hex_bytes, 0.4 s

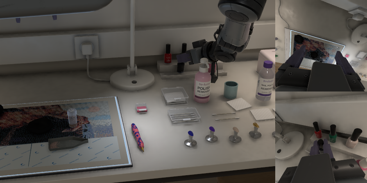R 157 535 1315, -57 42 70, 78 1 63, 17. L -302 333 1151, 0 100 0, 97 0 25, 94. Base. Camera 607, 0 45 89, 100 1 0

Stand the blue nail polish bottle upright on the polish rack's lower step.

77E80383E800800800FFF800800800800800800000800800800
